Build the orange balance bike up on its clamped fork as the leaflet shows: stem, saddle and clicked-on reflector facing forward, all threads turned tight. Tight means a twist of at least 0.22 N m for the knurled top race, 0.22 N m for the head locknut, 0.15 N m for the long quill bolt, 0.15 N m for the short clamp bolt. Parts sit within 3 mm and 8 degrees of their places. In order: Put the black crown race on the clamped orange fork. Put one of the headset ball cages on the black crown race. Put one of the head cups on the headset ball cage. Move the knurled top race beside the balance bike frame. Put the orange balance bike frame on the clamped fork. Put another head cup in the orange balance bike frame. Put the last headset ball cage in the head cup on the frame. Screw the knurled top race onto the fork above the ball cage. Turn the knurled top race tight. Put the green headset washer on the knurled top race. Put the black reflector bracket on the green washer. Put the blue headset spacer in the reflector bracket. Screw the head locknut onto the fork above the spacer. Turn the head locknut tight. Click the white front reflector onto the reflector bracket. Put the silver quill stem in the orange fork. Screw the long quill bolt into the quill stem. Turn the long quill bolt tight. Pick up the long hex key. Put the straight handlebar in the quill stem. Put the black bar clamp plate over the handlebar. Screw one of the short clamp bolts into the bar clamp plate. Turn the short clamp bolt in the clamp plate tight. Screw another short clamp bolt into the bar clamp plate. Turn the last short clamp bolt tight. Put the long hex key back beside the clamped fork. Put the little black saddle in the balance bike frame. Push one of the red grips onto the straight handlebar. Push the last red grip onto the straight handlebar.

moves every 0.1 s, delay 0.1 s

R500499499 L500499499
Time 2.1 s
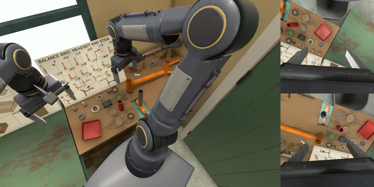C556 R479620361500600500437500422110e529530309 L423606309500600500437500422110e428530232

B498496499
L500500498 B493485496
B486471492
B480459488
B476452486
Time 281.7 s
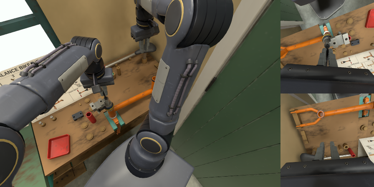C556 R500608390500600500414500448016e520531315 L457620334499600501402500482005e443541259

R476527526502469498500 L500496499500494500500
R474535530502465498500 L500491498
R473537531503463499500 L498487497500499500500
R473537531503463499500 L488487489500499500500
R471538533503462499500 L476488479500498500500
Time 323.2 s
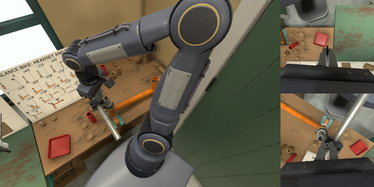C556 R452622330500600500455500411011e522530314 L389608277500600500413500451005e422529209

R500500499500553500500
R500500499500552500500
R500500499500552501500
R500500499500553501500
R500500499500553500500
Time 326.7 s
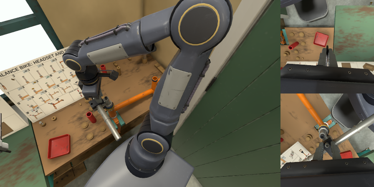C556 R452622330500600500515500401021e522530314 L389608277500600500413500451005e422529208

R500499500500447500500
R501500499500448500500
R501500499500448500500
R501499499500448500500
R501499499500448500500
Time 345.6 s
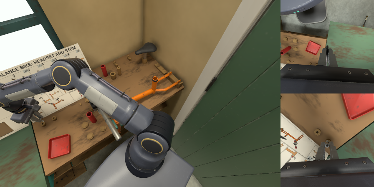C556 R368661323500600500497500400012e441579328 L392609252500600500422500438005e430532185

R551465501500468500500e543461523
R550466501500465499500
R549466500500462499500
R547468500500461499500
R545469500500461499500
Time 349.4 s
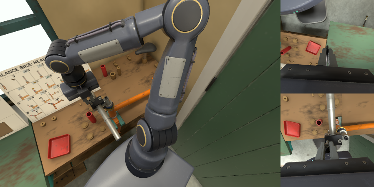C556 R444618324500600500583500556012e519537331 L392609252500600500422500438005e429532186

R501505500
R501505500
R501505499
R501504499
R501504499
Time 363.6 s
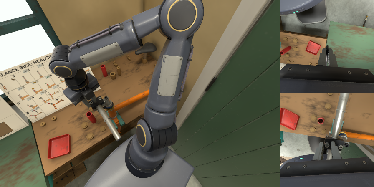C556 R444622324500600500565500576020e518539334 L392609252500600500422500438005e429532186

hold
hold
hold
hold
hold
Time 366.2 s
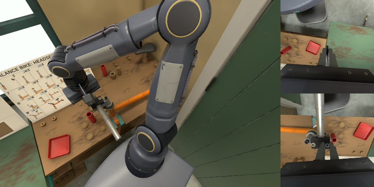C556 R444622324500600501418501442012e516533323 L392609252500600500422500438005e429532186

R501500499500553501500
R501500499500552501500
R501500499500552501500
R501500499499553500500
R501500499499553500500
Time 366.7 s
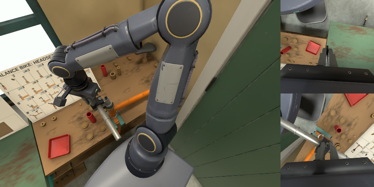C556 R444622324500600500407500536012e516532322 L392609252500600500422500438005e429532186

R501500499500554500500
R501500499500550500510
R501500499500532500508
hold
hold
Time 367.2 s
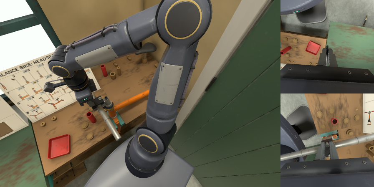C556 R444622324500600500459500591012e516532321 L392609252500600500422500438005e429532186

hold
hold
R500499500500496500500
R500499500500478500500
R501499499500459501500
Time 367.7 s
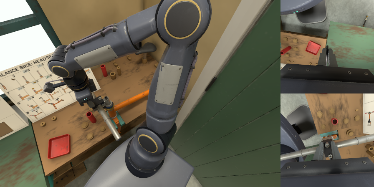C556 R444622324501600500453501588020e515532321 L392609252500600500422500438005e429532186

R501499499500449501500
R501500499501447500500
R501500500501448500500
R501500500500447500500
R501499499500446500500e501502506
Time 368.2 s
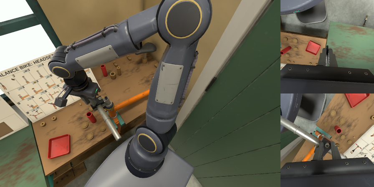C556 R444622324500600500401500514020e516532321 L392609252500600500422500438005e429532186

R501499499500447500500
R501500500500447500500
R501500500500447500500
R501499499500447500500
R501499499501446500500
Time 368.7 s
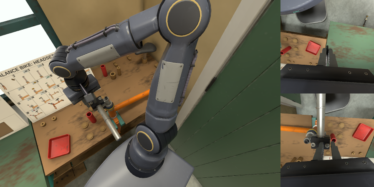C556 R444622324500600500434500425020e516533323 L392609252500600500422500438005e429532186

R501499499501446500500
R501500500500448499500
R501499500500448500500
R501499499500447500500
R501500499500447500500e501504507
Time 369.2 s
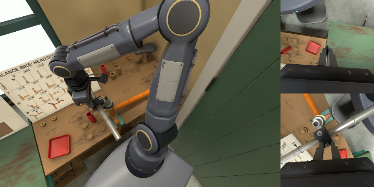C556 R444622324500600500517500402020e517534325 L392609252500600500422500438005e429532186

R501500500500447500500
R501499500500447500500
R501499499500448500500
R501500499501448500500
R501500499501447500500
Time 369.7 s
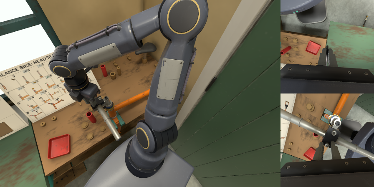C556 R444622324500600500592500460020e517535328 L392609252500600500422500438005e429532186

R501499499500447500500
R501499500500448500500e501506511
R501500500500448500500
R501500500500451500500
R500499499500469500500
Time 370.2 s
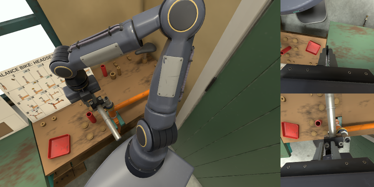C556 R444622324500600500578500563020e518538332 L392609252500600500422500438005e429532186

R501499499500489500500
hold
R501500499500500500480
R501500499500501500500
hold
R501499499
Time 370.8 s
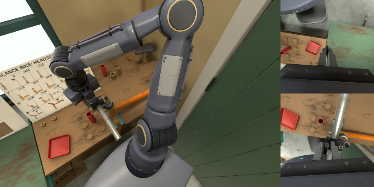C556 R444622324500600500565500576020e518539334 L392609252500600500422500438005e429532186

hold
hold
hold
hold
R501499500500521500500
R501499500500543500500
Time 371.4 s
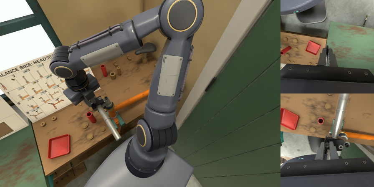C556 R444622324500600500568500573012e518539334 L392609252500600500422500438005e429532186

R501499500500551500500
R501499500501551500500
R501499500501553500500
R501499500500553500500
R501499500500552500500
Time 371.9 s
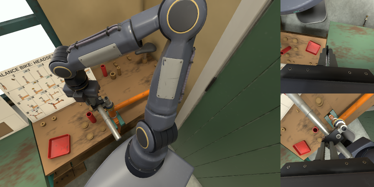C556 R444622324500600500600500497012e517536329 L392609252500600500422500438005e429532186

R501499500501552500500
R501499500501553500500
R501499500500552500500
R501499500500552501500
R501499499500552501500
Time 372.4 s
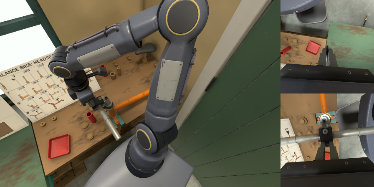C556 R444622324500600500554500416012e516534326 L392609252500600500422500438005e429532186

R501499499500551500500
R501499499500551500500
R501499499500552500500
R501499499500552500500
R501499499500551500500
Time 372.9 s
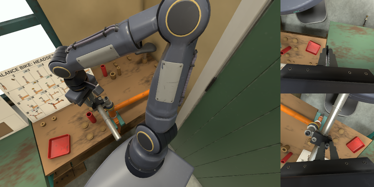C556 R444622324500600500453500412012e516533323 L392609252500600500422500438005e429532186

R501499499500551500500e500500500
R501499499500544500500
R501499499500536500500
R501499499500533500500
R501499499500532500500
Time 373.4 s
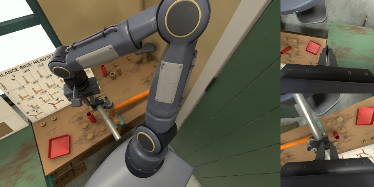C556 R444623324500600500403500474012e516533323 L392609252500600500422500438005e429532186

R501499499500531500500
R501499499500532500500
R501499499500532500500
R501499499500531500500
R501499499500532500500
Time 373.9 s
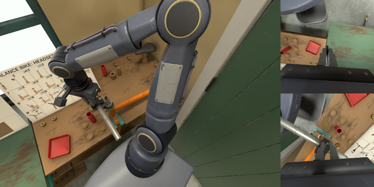C556 R444623324500600500405500532012e516532322 L392609252500600500422500438005e429532186

R501499499500532500500
R501499499500531501500
R501499499500532501500
R501499499500532500500
R501499499500529500500
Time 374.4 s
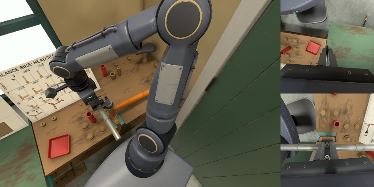C556 R444623324500600500440500580012e516532321 L392609252500600500422500438005e429532186

R500499499500518500500
R500499499500506500500
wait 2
R501499499500500500510
R501499499500500500508
hold
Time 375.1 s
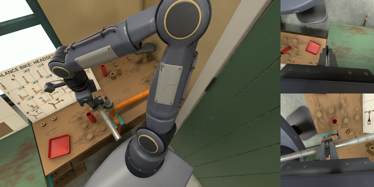C556 R444623324500600500459500591012e515532320 L392609252500600500422500438005e429532186

hold
hold
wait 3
R501488500 L508498509
R503478504500498500500 L517496520
R512479520500491501500 L526494533
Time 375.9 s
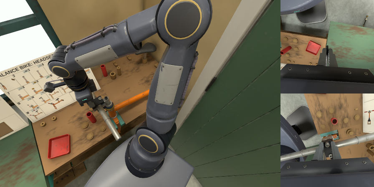C556 R444621324500600500459500591020e516532320 L393609254500600500422500438005e429531187

R523487537500483500500 L532494541
R529492548500475500500 L536495547
R530497551500470500500 L538497548501499500500
R529502549500467500500 L537499548
R529505547501463500500 L537501548
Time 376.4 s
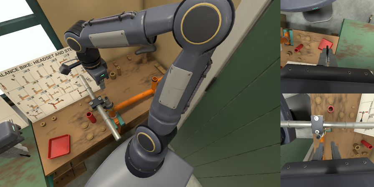C556 R455614343500600500430500571020e524531315 L410606275500600499422499437005e426529201

R528507546501461500500 L537502548
R527508545501461499500 L537502548500499500500
R526508544501461499500 L537502548
R527508545501461500500 L537503548
R528508547500464500500 L536504547e517509545
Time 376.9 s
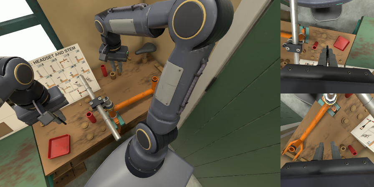C556 R470618369500600500400500509020e523532318 L430607302500600499423499436005e428529227

R529508549501466500500 L536505547
R527507546501471500500e496511524 L534505545501499500500
R525506541501477500500 L531506540
R518504530501485499500 L521508527
R511502519501491499500 L511510513
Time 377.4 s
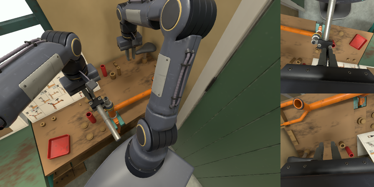C556 R485623393499600499411499454020e520536329 L448610326499600499424499435005e437536250

R505500507501495500500 L503506503
R502499501
R500499498500500500500 L500499499
hold
R500499499
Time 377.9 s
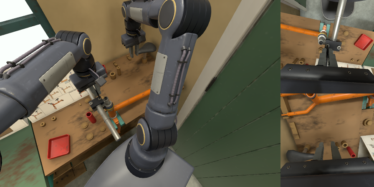C556 R488623399500600500416500446020e520538332 L451613330500600500424499435005e439538254

hold
hold
hold
R500499498 L500499498
R499498497 L499499497
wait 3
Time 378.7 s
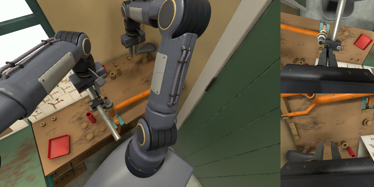C556 R487623399500600500416500446020e520538332 L451613330500600500424499435005e439538254

hold
L500503499
L501506499500501500500
L501505499500507500500
L501503499500513500500
L501503499500516500500
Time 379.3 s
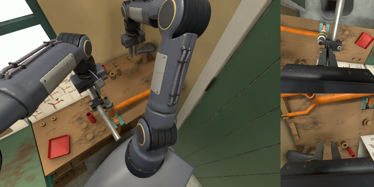C556 R487623399500600500416500446020e520538332 L451615330500600500419499441005e439538255

L501502499500516500500
L501502499500517500500
L501502498500517500500
L501502498500516500500
R500499499 L501502498500517500500
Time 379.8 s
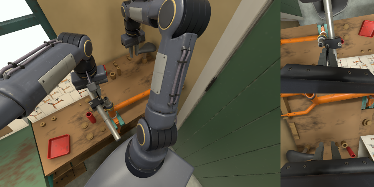C556 R487623399500600500416500446020e520538332 L452615331500600500405500467005e437539255

L501501498500517500500
L501502498500517500500
L501502498500516500500
L501502498500516500500
L501500498500517500500
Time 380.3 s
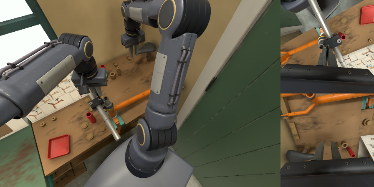C556 R487623399500600500416500446020e520538332 L452615331500600500400500497005e434540256

L501500498500517500500
L501501498500516500500
L501502498500516500500
L501502498499517500500
L501502498499516500500
